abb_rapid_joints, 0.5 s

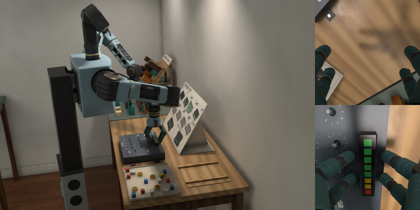R joints 74 2 -109 88 -105 70 -80, 350 68 56, -1 0 -100, 99 -15 -1, 34, tips 19 -25 131, 19 26 131, -19 25 131, -19 -24 131. L joints -26 127 -7 133 94 -42 -2, 327 328 156, 0 0 -100, -65 76 0, 99, tips 19 58 131, 19 -58 131, -19 -58 131, -19 57 131. Torso joints 831. Base. Camera -194 -1650 902, 29 89 -34, 94 -33 -4
T_ROB_R: MoveAbsJ [74.5,1.7,-109.3,88.1,-105.1,70.3,-80.1], vmax, fine, tool0;
T_ROB_R: g_MoveTo 33.9;
T_ROB_R: Set_thumb [18.8,-24.5,131.2];
T_ROB_R: Set_index [18.6,25.6,130.9];
T_ROB_R: Set_middle [-18.6,24.7,130.9];
T_ROB_R: Set_ring [-18.6,-24.2,131.2];
T_ROB_L: MoveAbsJ [-25.7,126.6,-6.7,132.5,94.2,-42.1,-2.4], vmax, fine, tool0;
T_ROB_L: g_MoveTo 99.0;
T_ROB_L: Set_thumb [18.6,57.6,131.1];
T_ROB_L: Set_index [18.6,-57.6,131.4];
T_ROB_L: Set_middle [-18.6,-57.6,131.4];
T_ROB_L: Set_ring [-18.6,57.5,131.5];
Set_torso [830.9];
Set_base [0.0,0.0,0.0];

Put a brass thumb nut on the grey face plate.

T_ROB_R: MoveAbsJ [81.6,14.5,-109.7,104.2,-103.3,74.2,-85.4], vmax, fine, tool0;
T_ROB_R: g_MoveTo 32.0;
T_ROB_R: Set_thumb [18.8,-24.3,131.4];
T_ROB_R: Set_index [18.6,23.7,131.2];
T_ROB_R: Set_middle [-18.6,24.4,131.3];
T_ROB_R: Set_ring [-18.6,-24.7,131.1];
T_ROB_L: MoveAbsJ [-25.6,126.6,-6.7,132.6,94.2,-42.2,-2.2], vmax, fine, tool0;
T_ROB_L: g_MoveTo 98.7;
T_ROB_L: Set_thumb [18.6,57.4,131.1];
T_ROB_L: Set_index [18.6,-57.3,131.5];
T_ROB_L: Set_middle [-18.6,-57.3,131.4];
T_ROB_L: Set_ring [-18.6,58.1,131.4];
Set_base [0.0,0.1,0.0];
